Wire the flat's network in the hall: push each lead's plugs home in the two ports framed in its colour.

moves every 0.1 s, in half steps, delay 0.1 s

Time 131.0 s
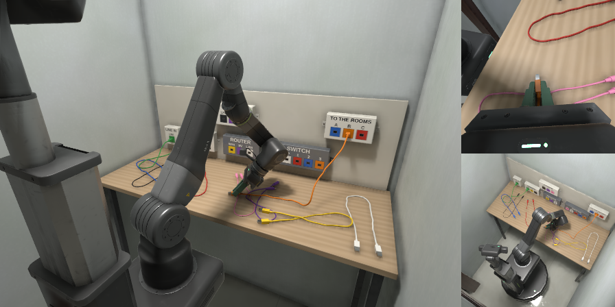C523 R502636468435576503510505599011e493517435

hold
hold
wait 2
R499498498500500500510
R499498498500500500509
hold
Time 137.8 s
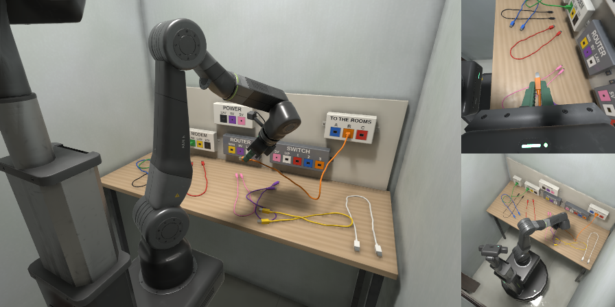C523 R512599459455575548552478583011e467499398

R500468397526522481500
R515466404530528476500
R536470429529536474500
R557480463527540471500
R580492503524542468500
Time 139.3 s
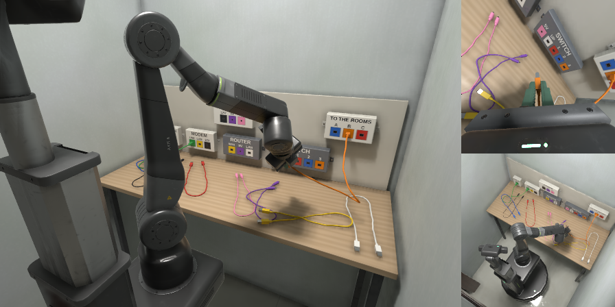C523 R548598449524575561578448534011e461498393

R495506462450514533500
R497506470447518528500
R498506476446520521500
R501506481445522513500
R504506486445524504500
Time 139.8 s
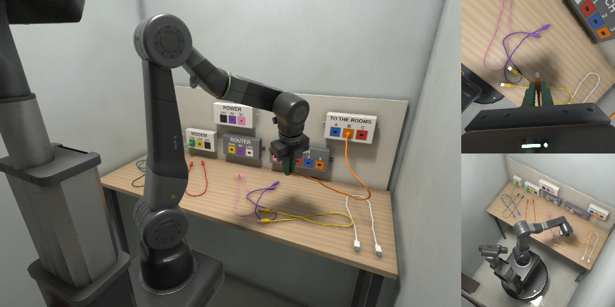C523 R548599439507599515593488535011e468499400

R504504491448524493500
R504504495450524485500
R506504499452522476500
R510506501454518471500
R510508506460514465500
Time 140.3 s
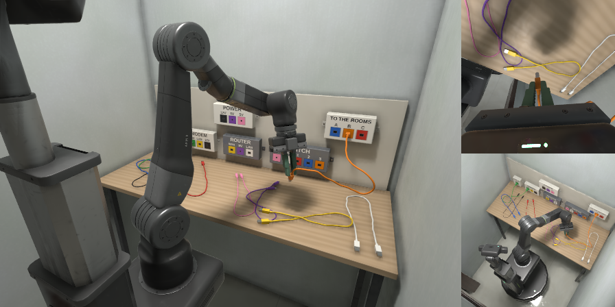C523 R550601438517592465598489518011e475503413

R513508511468510459500
R515508514472504454500
R517508518474500450500
R519510521481494449500
R522510522488486450500
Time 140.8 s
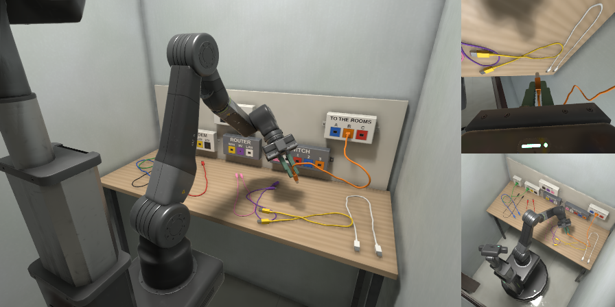C523 R554603442548564440587454520011e479508428

R523510524493482447500
R525512527499478445500
R528512530507472448500
R529510532515468453500
R533510534519464457500
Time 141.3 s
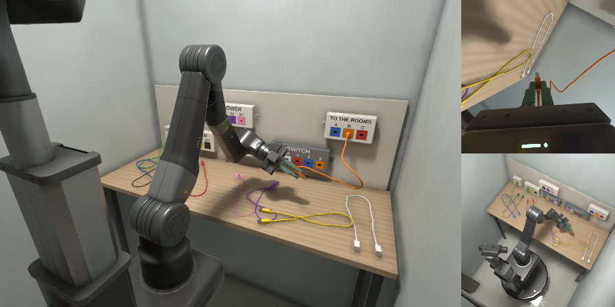C523 R561607450583530453549420535011e485514438

R534512536524460461500
R536512539528456468500
R539510545532454475500
R544510549534452483500
R546510552534452488500
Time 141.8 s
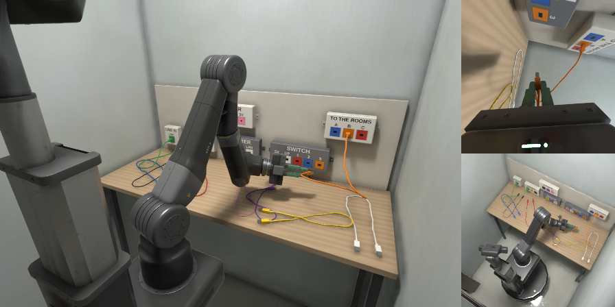C523 R571611462600508495509403522011e502521436

R546512552531456494500
R542514550526462497500
R525506532515478498500
R509498509505492497500
hold
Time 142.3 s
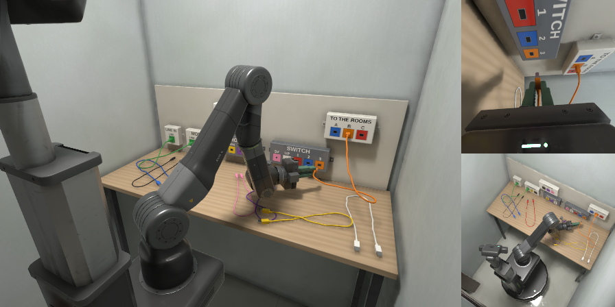C523 R581615474596502527501400501011e513527432

hold
hold
R499498498
hold
R501502506
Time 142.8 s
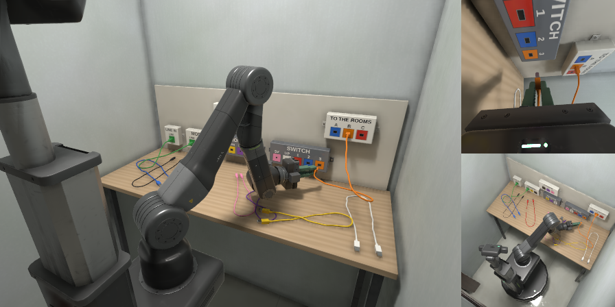C523 R581614474596501527500400501011e514527432

R513512527503498501500
R520520539503496501500
R516514532
R508504518
hold
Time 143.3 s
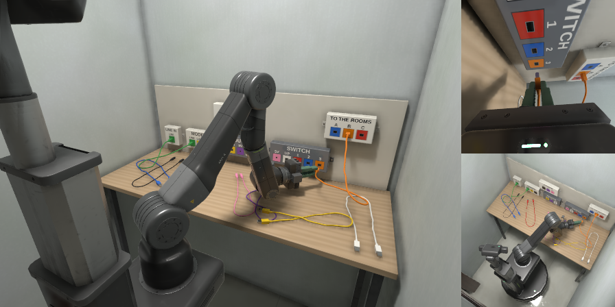C523 R585618481596501529501400500011e516531436

R498498501
hold
hold
hold
hold
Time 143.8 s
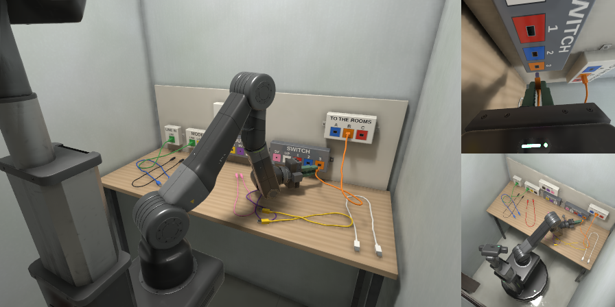C523 R585618481596501529501400500011e516531436

hold
hold
R501498506
R506498515
R506498515
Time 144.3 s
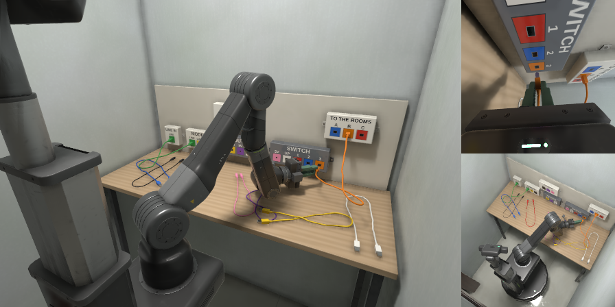C523 R586618482596501529501400500011e516532437

R503498510
R502498508
R503498505
R503498505
R503498505
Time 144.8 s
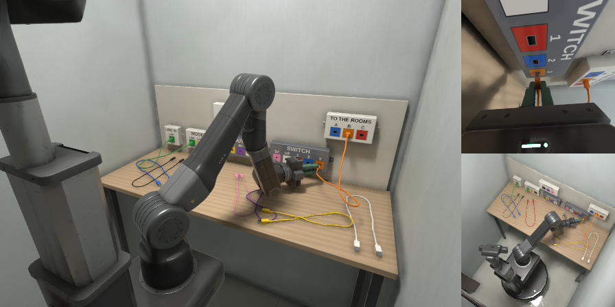C523 R587618485596501529501400500011e516533438

R502498508
R503498510
R504498511
R504498511
R503498510
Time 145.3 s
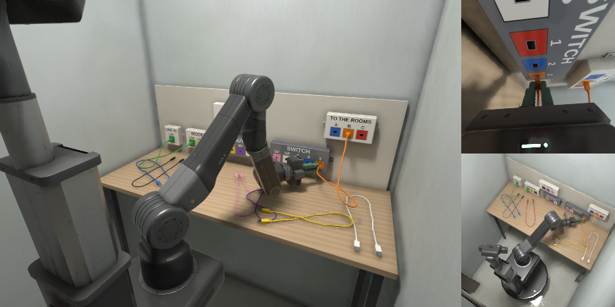C523 R588618487596501528501400500011e516533439

hold
hold
R507498517
R508498523
R508498523
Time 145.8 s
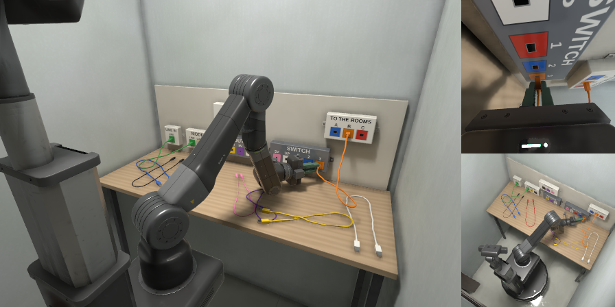C523 R589618488596501527501400500011e516534440

hold
hold
hold
R508498518
R509498520
hold
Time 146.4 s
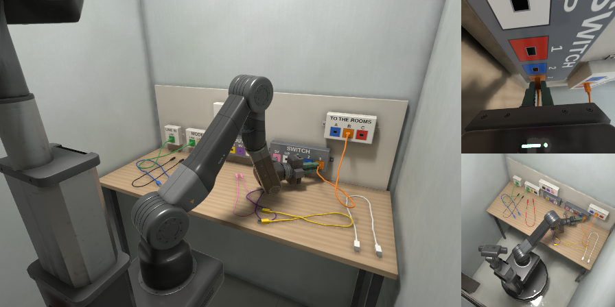C523 R589618488596501527501400500011e515534441

hold
R503498510
R497498499
R496496497
hold
hold
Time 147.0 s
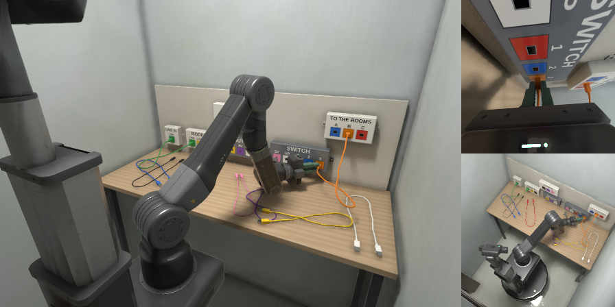C523 R589618488596501528501400500011e516533440

R496498500500498500513
hold
hold
hold
hold
hold
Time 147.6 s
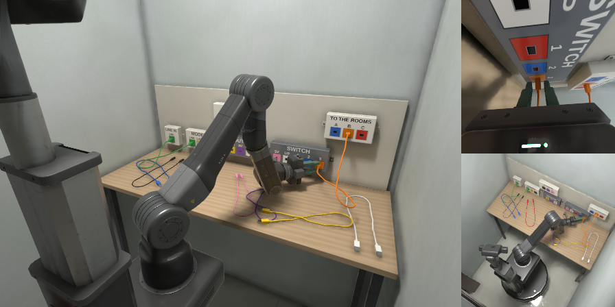C523 R588618488596501529501400500024e516533439

hold
hold
R485496494
R468494488
R449486478
R439476470500502500506
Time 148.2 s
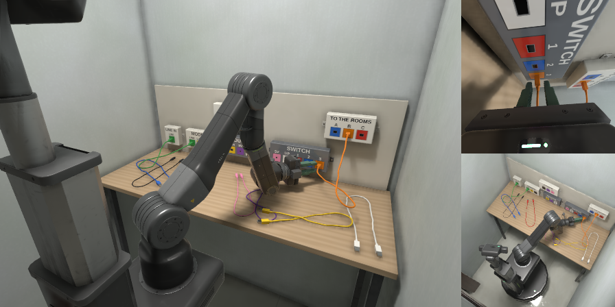C523 R582617485596501529501400500024e513530439

R442458462497506499500
R447444459494514501500
R442450471487530505500
R434464484483544510500
R428476495480548518500
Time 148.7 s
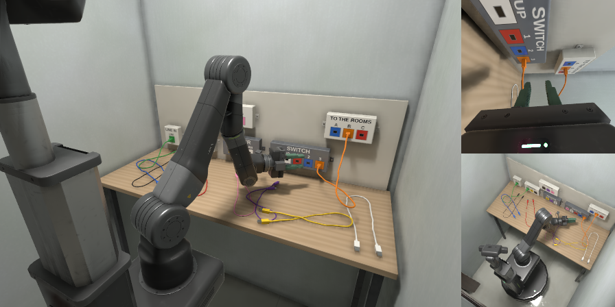C523 R566605477599507508506401508030e493518439

R427482497481548524500
R429488501484544532500
R432492506489540541500
R433494508494532547500
R433496512499526551500
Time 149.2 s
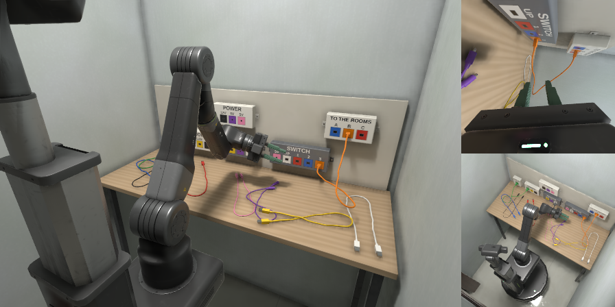C523 R547602478587537469543411513030e472513441

R437498515505518554500
R443504516512512553500
R447506516516506553500
R451508518520500553500
R453512519526494550500
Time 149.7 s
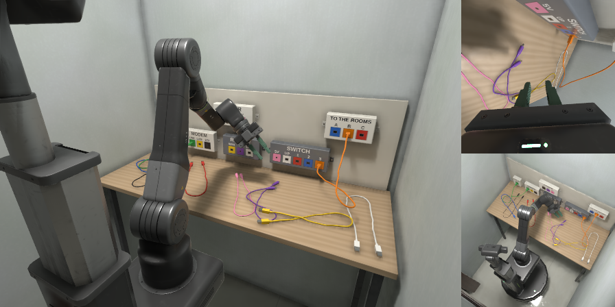C523 R531603483555578469582443499030e466507432

R456516520528490546500
R457518522531486542500
R459520525534484540500
R462524526538482536500
R463526528542482534500
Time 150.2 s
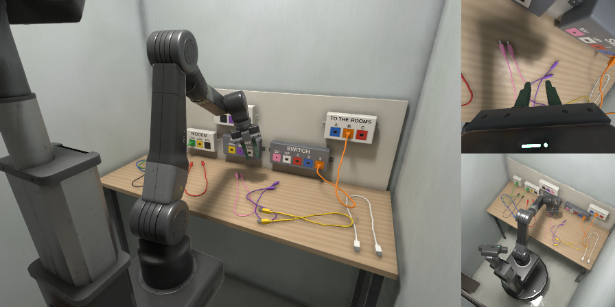C523 R520609490521598503598479501030e465504422

R465530531543480531500
R467534535544480526500
R473544534537484521500
R479548532527488515500
R488544523517492509500
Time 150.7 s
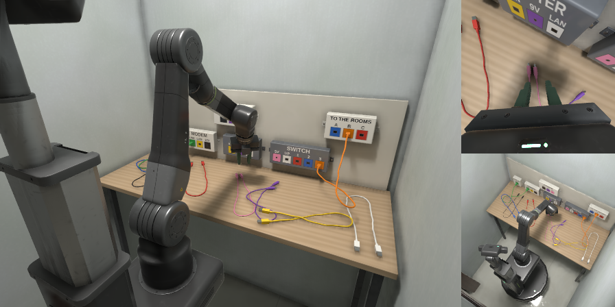C523 R512620500496592539599499513030e470504423

R492534511
R497518504
hold
R499498498
hold
R499500498500500500491
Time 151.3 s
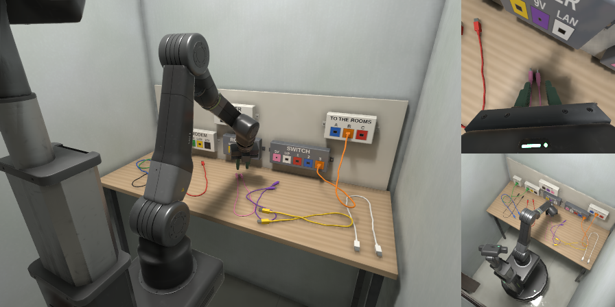C523 R511625502494591541599500514030e472506426

R499508503503500501500
R500520509504500500500
R501532511507500501500
R501538513508500502500
R500534509
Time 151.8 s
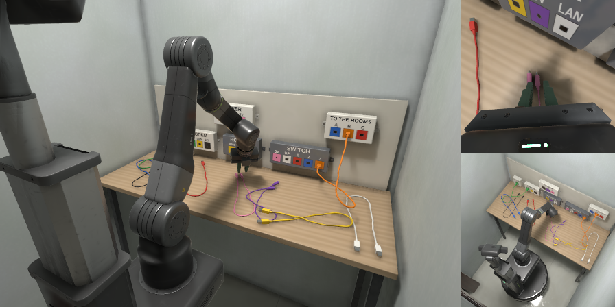C523 R512631504493589546599500514021e475509431

R500528504503498501500
R500522500
R499514498
R498506497
hold
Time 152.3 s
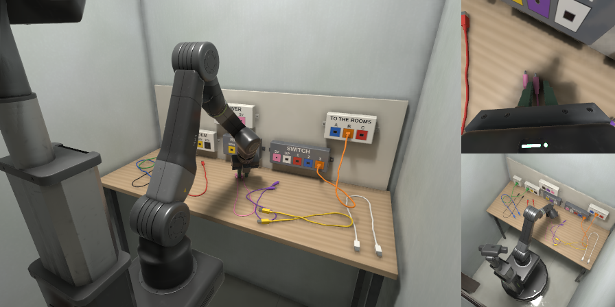C523 R512637505492588547599500515021e478511435

hold
hold
hold
R499498498500500500479
hold
hold
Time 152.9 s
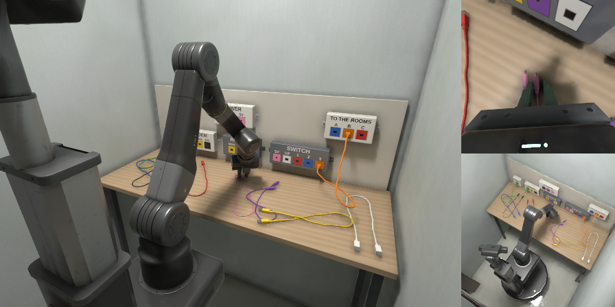C523 R512637505492588546599500515021e478511435

hold
hold
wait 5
R500482496
R501462493
R506436485502504499500
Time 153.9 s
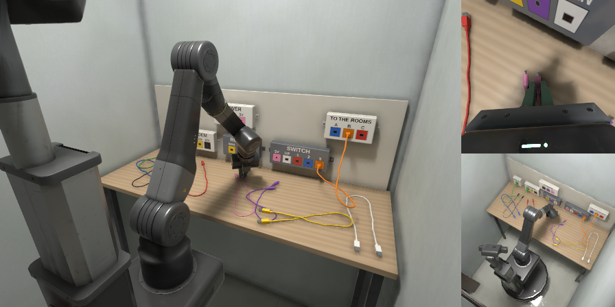C523 R512633504492588546599500515010e476509432

R517416481502510499500
R537410477500524500500
R559416474500538500500
R577436470502548499500
R588462469502554499500
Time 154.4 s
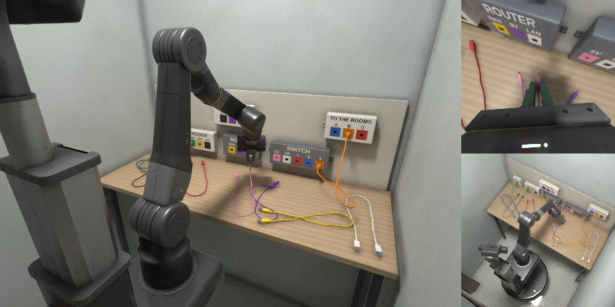C523 R525611498506588548599500488010e470503417

R585498480502550499500
R576526496502542499500
R556538519502528499500
R536534532499512498500
R518522529
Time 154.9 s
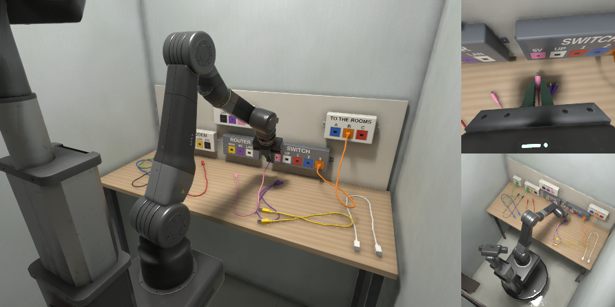C523 R543616499521587544590500457010e477506425

R509508520
R502500508502500499500
R500498500
hold
hold
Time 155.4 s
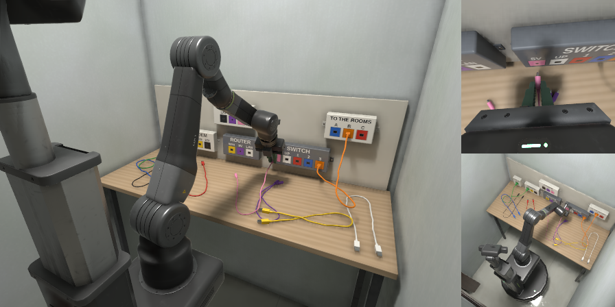C523 R544618502521587544590500456010e479508427

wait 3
R502498508
R506498515
R506498515
R504498511
R505500509
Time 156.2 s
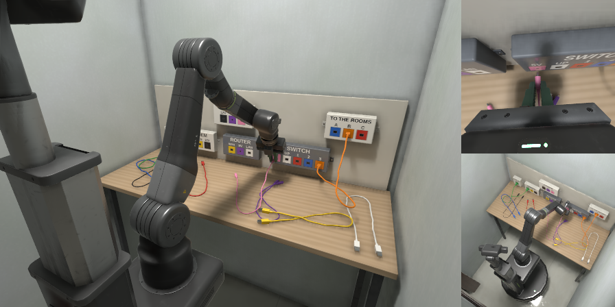C523 R546618505521587544590500456010e480509429

R505504509
R504502507
R502498508
R502496508
R502496508
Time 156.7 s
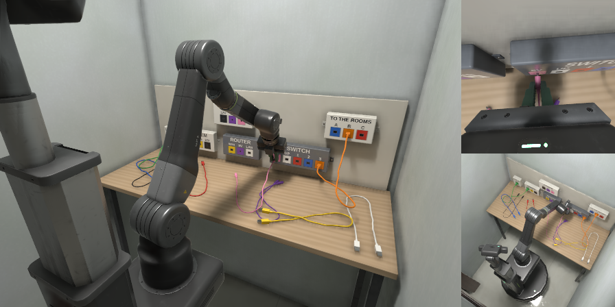C523 R547618507521588543590500456011e481510431

R502496508
hold
hold
R505496513
R508498518
R508498518
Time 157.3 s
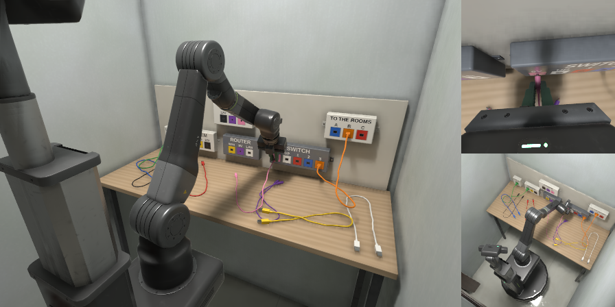C523 R547618507521588543590500456011e482511432

hold
hold
hold
R505498513
R506498515
R507498517
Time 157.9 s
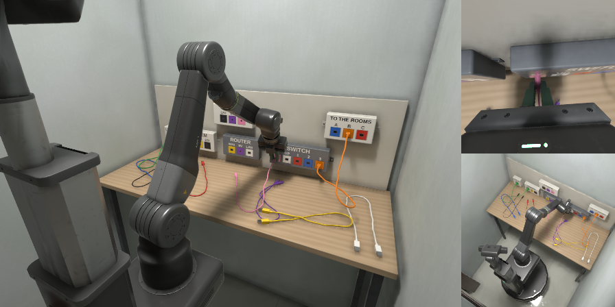C523 R548618508521588542590500456011e482511433

R506498515
R502498508
R497498499
R496498497
hold
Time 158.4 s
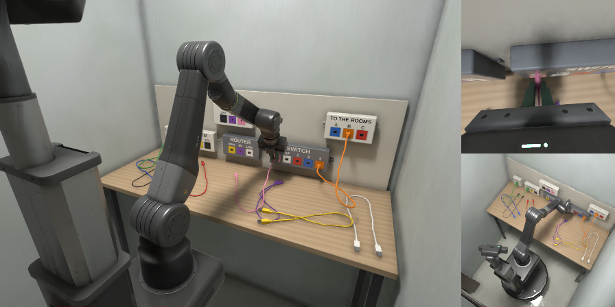C523 R548618508522587544590500456011e481510432

hold
R497498499500500500513
hold
hold
hold
hold
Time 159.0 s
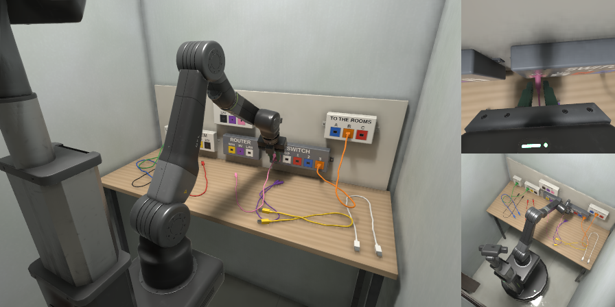C523 R548618508522587544590500456024e481510432

hold
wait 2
R494488490
R489476481500500500507
R477464467500498500500
R462462457500494500500
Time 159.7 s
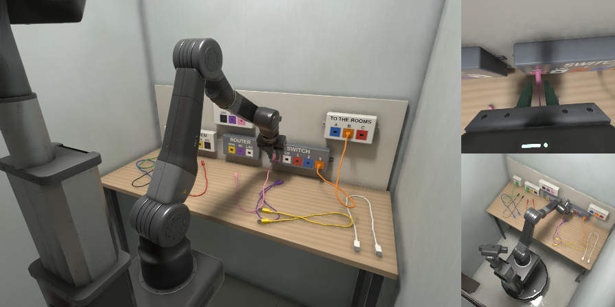C523 R545614504521587544590500457031e478508427

R439476452498486501500
R416498453497478502500
R402510461497470502500
R394516475497464502500
R394520500494460501500
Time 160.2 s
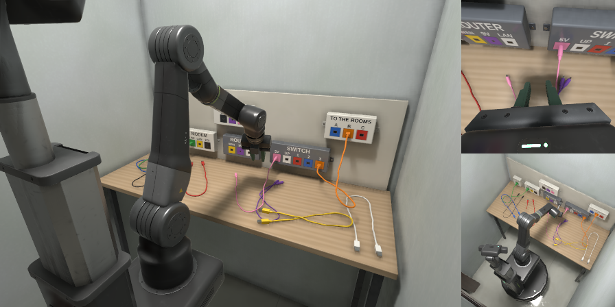C523 R522613493510588545598500479031e467502414

R403524523492460502500
R428534538494466501500
R454542544497476502500
R477540533498488501500
R492530518
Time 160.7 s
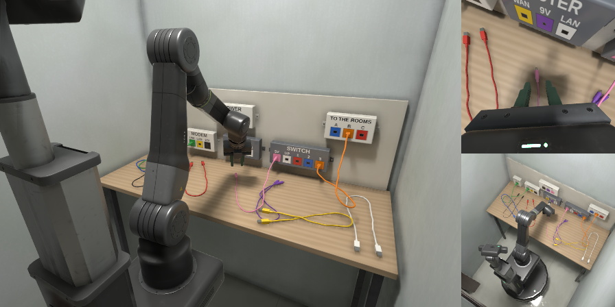C523 R505623502498591542600500505031e467504423

R498514505
hold
hold
R499500498
R500502500500500500495
R498510505503500501500
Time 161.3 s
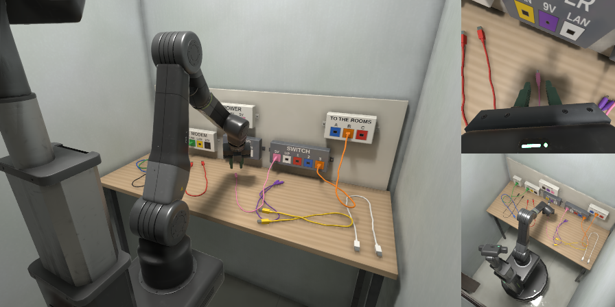C523 R505625503498591542600500505031e468505426

R499518510504500500500
R500530516506500499500
R499538519507500501500
R499536514505500502500
R498530505
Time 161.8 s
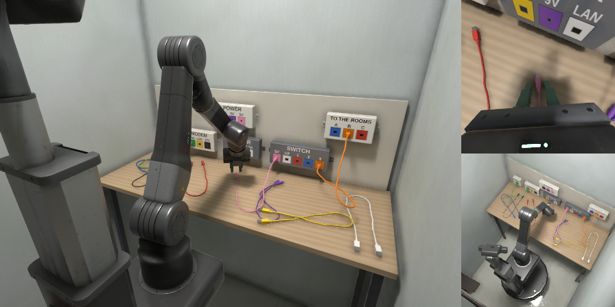C523 R505633507498589546600500505026e471509433

R500522500
R499514498
R499506498
hold
hold
